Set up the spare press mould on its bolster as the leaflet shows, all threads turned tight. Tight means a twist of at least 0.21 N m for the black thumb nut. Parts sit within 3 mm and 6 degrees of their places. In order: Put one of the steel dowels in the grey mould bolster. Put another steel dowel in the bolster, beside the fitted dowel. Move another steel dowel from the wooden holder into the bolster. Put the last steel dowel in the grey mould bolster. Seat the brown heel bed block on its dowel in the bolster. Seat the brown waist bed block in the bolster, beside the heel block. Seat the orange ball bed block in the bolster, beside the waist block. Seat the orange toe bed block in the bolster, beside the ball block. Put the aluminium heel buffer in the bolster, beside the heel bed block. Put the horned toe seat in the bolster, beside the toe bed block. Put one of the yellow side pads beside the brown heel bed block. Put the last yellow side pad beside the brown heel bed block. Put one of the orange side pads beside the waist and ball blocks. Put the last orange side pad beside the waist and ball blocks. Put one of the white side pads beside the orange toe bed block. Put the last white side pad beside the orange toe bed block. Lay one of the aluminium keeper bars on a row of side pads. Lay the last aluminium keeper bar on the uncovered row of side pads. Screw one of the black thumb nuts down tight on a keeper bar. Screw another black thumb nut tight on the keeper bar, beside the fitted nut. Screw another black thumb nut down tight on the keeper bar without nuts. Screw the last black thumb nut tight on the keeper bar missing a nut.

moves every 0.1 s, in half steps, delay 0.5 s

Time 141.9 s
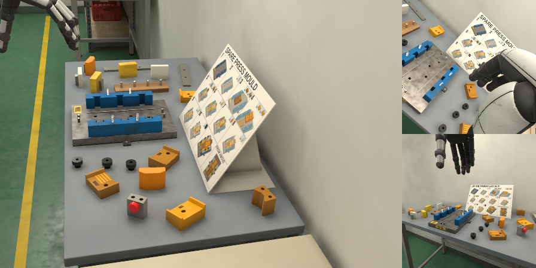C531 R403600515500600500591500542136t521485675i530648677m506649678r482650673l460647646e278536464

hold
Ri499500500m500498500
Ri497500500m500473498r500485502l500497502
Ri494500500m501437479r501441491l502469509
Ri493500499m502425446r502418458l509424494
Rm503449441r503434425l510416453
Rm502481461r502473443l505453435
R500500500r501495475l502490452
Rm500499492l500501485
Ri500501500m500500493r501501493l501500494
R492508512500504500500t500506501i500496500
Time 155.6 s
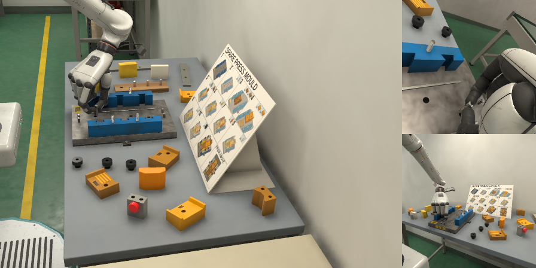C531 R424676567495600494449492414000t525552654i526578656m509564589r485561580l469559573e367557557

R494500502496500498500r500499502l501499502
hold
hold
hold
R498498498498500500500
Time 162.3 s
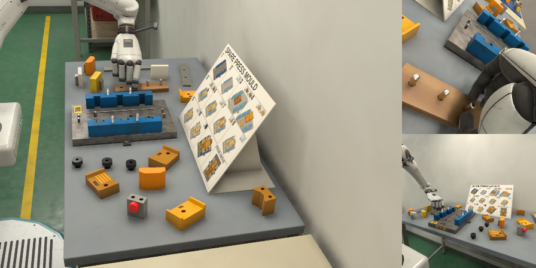C531 R447682631500600495517495402010t524544654i525589657m509561605r486557594l470556584e378580591

Rt500503500i500495500
Rt500504500i500495500
Rt500499500i500499500
Rt501502499i501497498r500500499
Rt501505497i501495496m500500496r500500496l500500496
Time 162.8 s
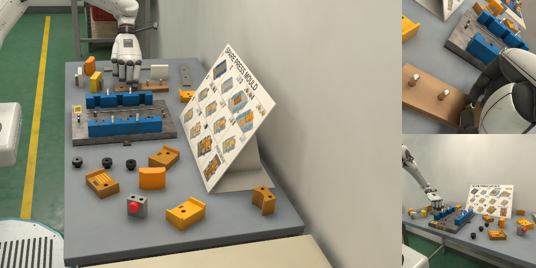C531 R447682631500600495517495402002t524549655i526581657m509561605r486557594l470556584e378580591

Rt501507497i501493496l501501496
R498494498m500500495r500500496l501501496
R498472498t500507497i501493497m500500495r500500496l501501497
R498446496r500500496l500501497
R499412486500504498500t501507497m500500496r500501496l500501497
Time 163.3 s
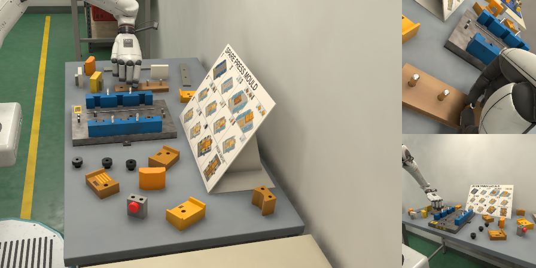C531 R447682631500600495517495402000t525551654i526578656m509561604r486557593l470556583e378580591

R498394468500512500500m500500496r500501496l500501497
R492412429500528500500
R489448391498542500500m500500496r499501496l500501497
R488476367496552500500
R485492361496556502500m500501497r499502498l500501498
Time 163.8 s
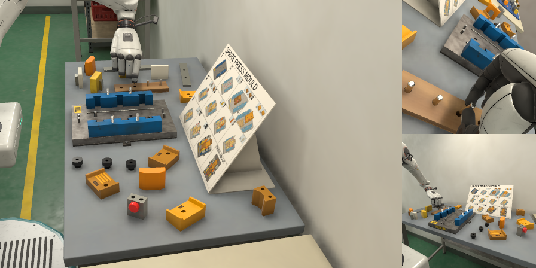C531 R447674630500600495516495401000t524551654i526577656m509562597r486557587l470558578e377578590

R485498359496556502500
R483500357496556502500m500502499r500502499
R483504359496556504500
R485514363496554504500
R487546389496542504500
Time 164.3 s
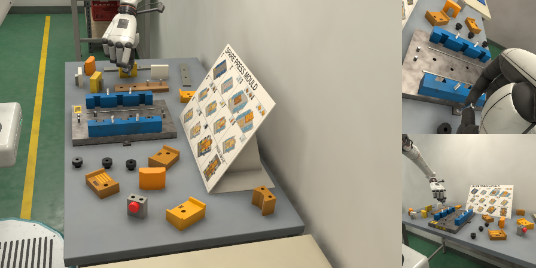C531 R445657602499600495477495403000t524551654i526577656m509562590r486559581l469559573e374566572

R489576419496532502500
R493580457496518502500
R497562484
R498530498
hold
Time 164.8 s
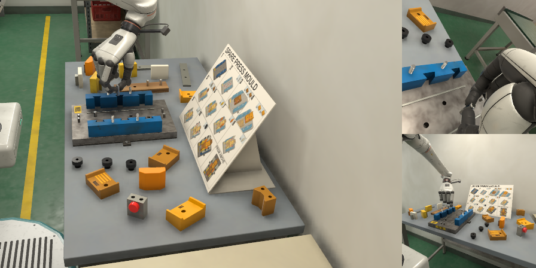C531 R441660569496600496437494423000t524551654i526577656m509564589r486560580l469560572e375561559

hold
hold
R498498498
hold
R498500498502500502500
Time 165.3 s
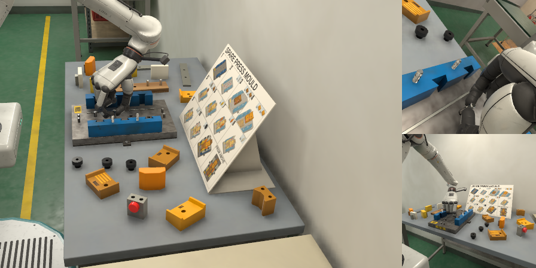C531 R440676562494600494429491430000t524551654i526577656m509564589r486560580l469560572e382564557

R498500498504500504500
R498500498
R498502498
R496508498
R498508498
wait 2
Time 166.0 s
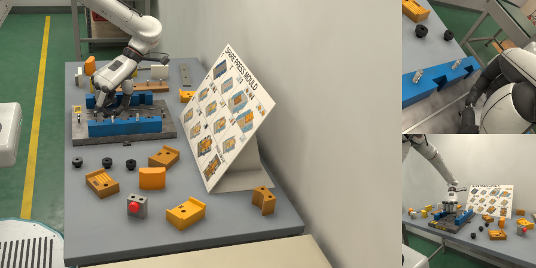C531 R440676561492600495429491430000t524551654i526577656m509564589r486560580l469560572e382564557

hold
hold
hold
R496498500
hold
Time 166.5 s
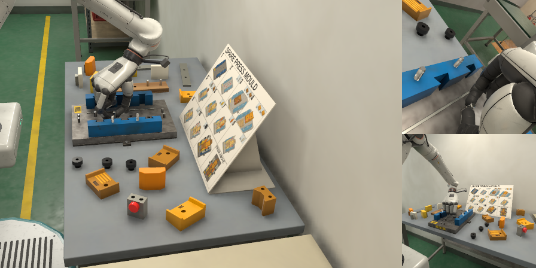C531 R440677561492600496429491430000t524551654i526577656m509564589r486560580l469560572e383565557

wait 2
R498510498
R498518498
R498512498
hold
R498498498
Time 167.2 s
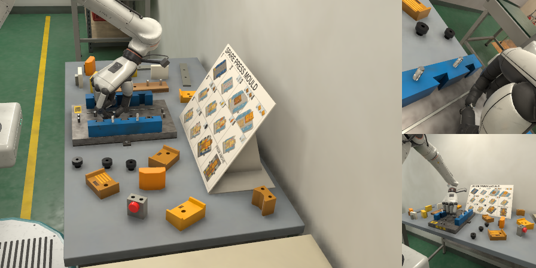C531 R440677562492600496429491430000t524551654i526577656m509564589r486560580l469560572e382565557

hold
Rt501505498i501495497
Rt500502499i500498499
Rt500499500i500501500
Rt500499500i500501500
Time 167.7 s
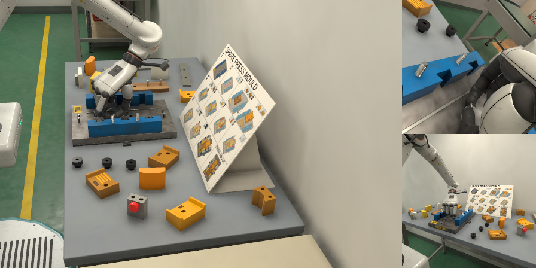C531 R440680561492600496429491430000t524551654i526577656m509564589r486560580l469560572e383565558

Rt500498500i500502500
Rt500498500i500502500
Rt500494500i499507500m500499502r500499502l500499502
Ri499508499m500499508r500498506l500500504
Rt500497501i499506500m500497510r500499505l501497507
Rm500499510r500498509l502495506
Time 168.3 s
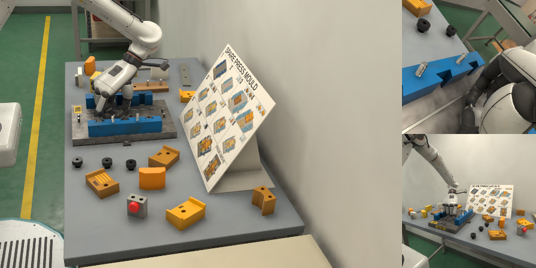C531 R440680561492600496429491430000t524550654i526579657m509564589r486560580l469560572e383565558

R498494498t500501500m499500507l501497505
R498476498m499500503r500499506l501499503
R500454500m500500503l500500502
R501424508500498500500l500500502
R505404522498492500500m500501502l500501502
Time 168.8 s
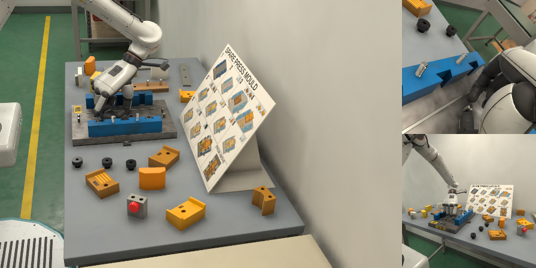C531 R440680561492600496429491430010t524544655i525588656m509561599r486558586l469557578e383565558

R514416559498478500500
R524444594500464500500
R529474614500458498500
R530492624500454498500
R530500626502454498500
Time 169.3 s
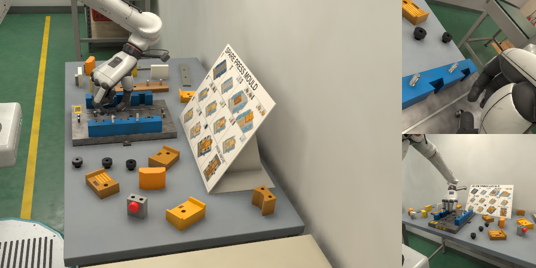C531 R440670562492600496430492429009t524545654i525588657m509561605r486557593l470555583e380563556

R530502626502454498500
R530500626504452498500
R530502624504452496500
R530508622504452496500
R529520618506454496500
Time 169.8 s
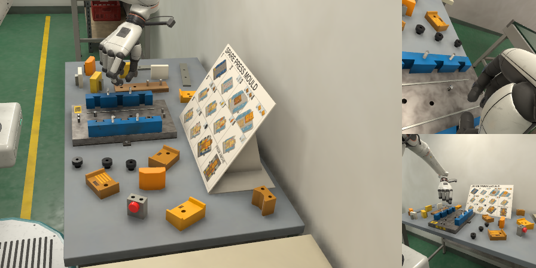C531 R446656587495600494455492411009t524545654i525589657m509562605r486557594l470556585e379566567

R522550590506466496500
R514576561504476496500
R508576531504486498500
R501552510
R498526500
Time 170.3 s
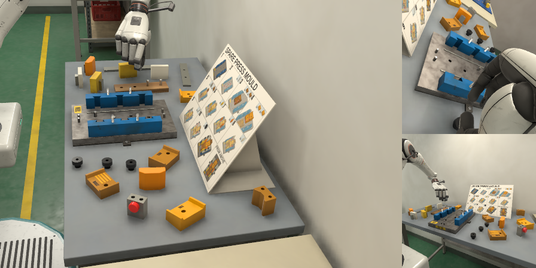C531 R456658624498600493501493400009t524545654i525589657m509562605r486557594l470556585e382581588

hold
hold
hold
R500512496
R501524492
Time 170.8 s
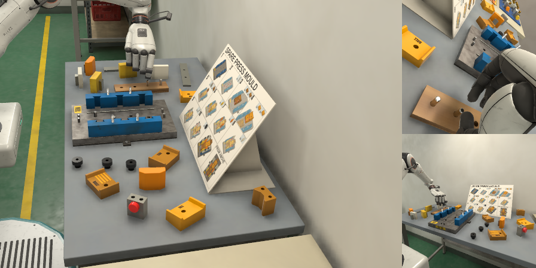C531 R459674635499600494516494402009t524545654i525589657m509562605r486557594l470556585e384588594

R501530492
R498526496
R498514498
hold
hold
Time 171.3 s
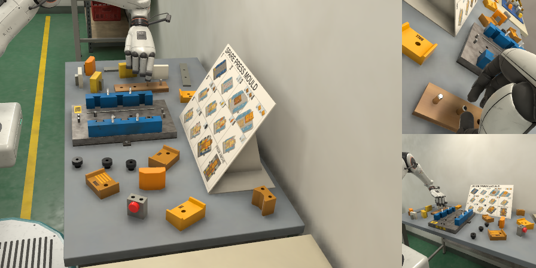C531 R459676635500600495517495402009t524545654i525589657m509562605r486557594l470556585e384588594

hold
hold
Rt500505500i500495500
hold
Ri501494499
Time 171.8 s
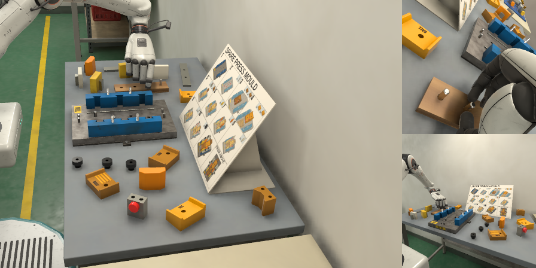C531 R459682635500600495517495402009t524545654i525589657m509562605r486557594l470556585e385589595

Rt500502500i501494499
Rt500502500i501495500
Rt500503500i500495500
Rt500504500i500495500
Rt500500499i500498499
Rt501503498i501496497m500500497r500501497l501500497
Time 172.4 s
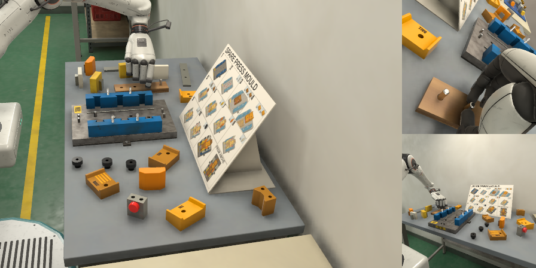C531 R459681635500600495517495402001t524550654i526582656m509562605r486557594l470556585e385589595

Rt501506497i501494496m500499495r500500496
R498486498m500500495r500500496l501501496
R498464498t501507497i501493497m500500495r500500496l501501496
R498434494m500500496r500500496
R499406486m500500496r500501496l500501497
R497402458500504498500m500500496r499501496l500501497
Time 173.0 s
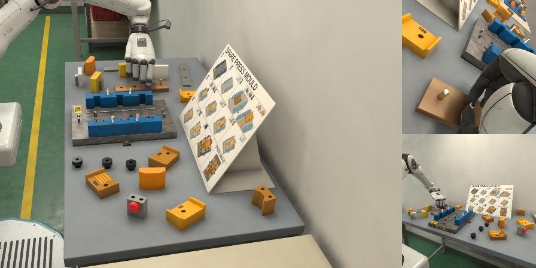C531 R459681635500600495517495402000t524551654i526578656m509562603r486557592l470556583e385589595

R491424417498508500500m500500496r499501496l500501497
R487452385498510500500m500500496r500501496l500501497
R484478375498510500500
R482494369496510502500m500501497r500502498l500501498
R482500367494512502500
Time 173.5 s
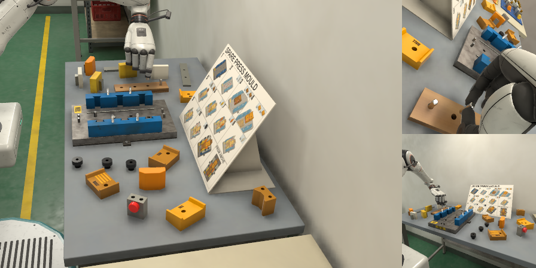C531 R459668633500600496517496402000t524552654i526578656m509562596r486557586l470557578e383584592

R483502365494512500500m500502498r499502499
R482508369496512500500
R483532385496510502500
R487566413496508502500
R491580445
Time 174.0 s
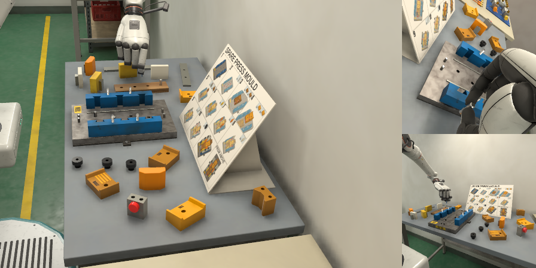C531 R456657601500600495508495400000t524552654i526578656m509562590r486559580l469559573e373564570

R495568478
R496544494
R498518498
hold
hold
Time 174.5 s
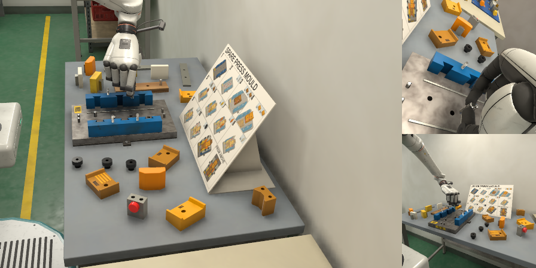C531 R452668572499600494499494400000t524552654i526578656m509564589r486560580l469559573e371559560

hold
hold
R498500496500500502500
hold
R498502496
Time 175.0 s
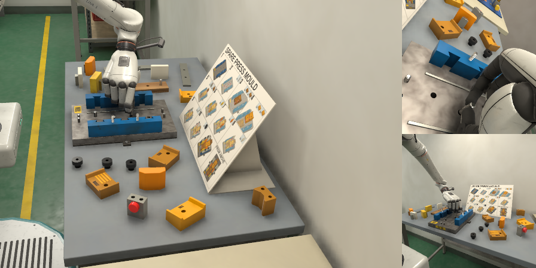C531 R452676571499600492499492400000t524552654i526578656m509564589r486560580l469559573e373561562

R498504498
R498508498
hold
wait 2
R498508498
R498516500
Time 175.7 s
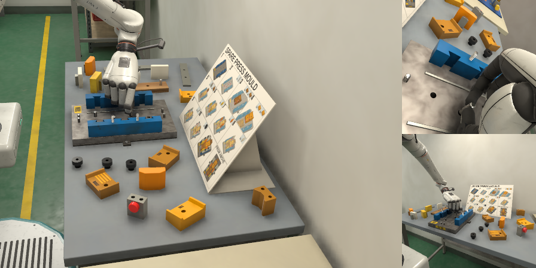C531 R452677570498600492499492400000t524552654i526578656m509564589r486560580l469559573e374561562

R498512500
R498504498
hold
hold
Rt500505498i501495497r500501499
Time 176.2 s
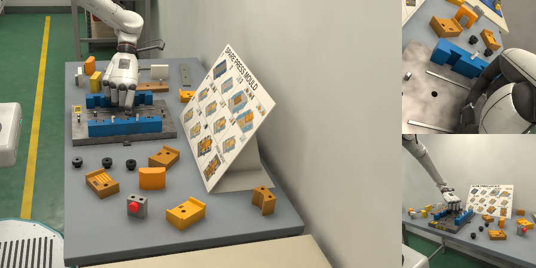C531 R452678570499600492499492400000t524552654i526578656m509564589r486560580l469559573e374562562

Rt500502499i500498499r500500499
Rt500499500i500501500r500499500
Rt500499500i500501500r500500501
Rt500498500i500502500
Rt500498500i499502500
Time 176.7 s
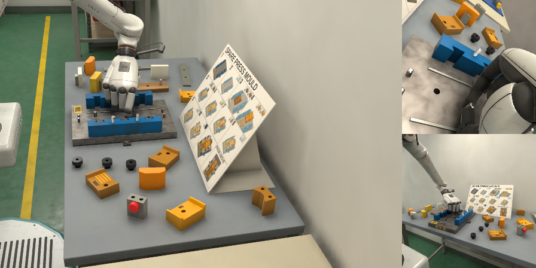C531 R452680571498600492499492400000t524552654i526578656m509564589r486561580l469559573e375562563

Rt500494500i499507499m500499503r500499502l500499502
Rt500491500i499508499m500499508l500500504
Rt500490501i499506500m500499508r500497509l500499505
Rm500500509r500498508l501497508
R500494504t500492502m499500508l502497505
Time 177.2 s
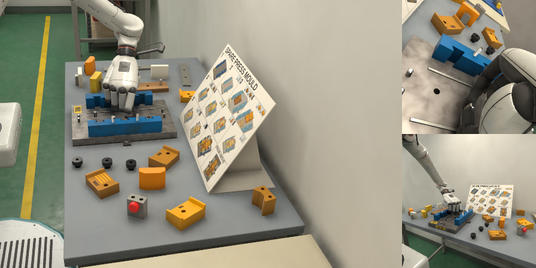C531 R452680570498600492499492400001t524550654i526581657m509564589r486560580l469559573e375562563

R500476504t500492502m500498505r500500503l501498504
R499454508m500500503r500500503l500500502
R504432524498496500500m500500502r500500503l500500502
R511424547498492500500t499496501
R521446581498486500500t499500500l501500501
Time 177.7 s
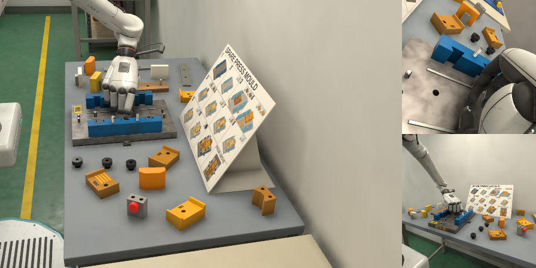C531 R452680570498600493499493400010t525545654i525589656m509562600r486557590l469556581e375562562

R529478606500480500500t499506499m500500501
R534496620502478500500t500507499
R535500618502476498500
R535500618504476498500
R533498618504478498500
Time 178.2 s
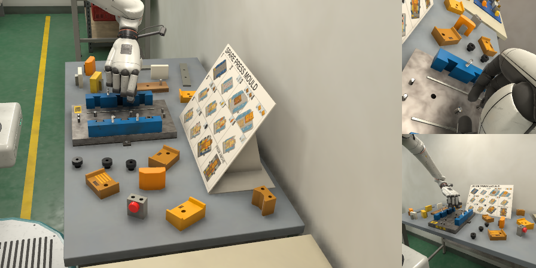C531 R453665577499600493503493400017t525538655i525589657m509562605r486557593l470556584e371560562

R534498620504476498500
R533502618504476498500
R528518602506480498500
R523536584506482498500
R515546551504488498500
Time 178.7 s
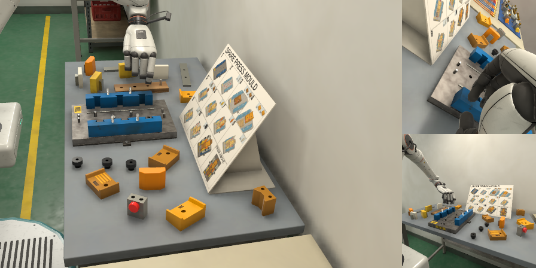C531 R464664613500600493525493403009t524545654i525589657m509561605r486557594l470556584e380573580

R505542518
R500524502
R500506500
R500496500
hold
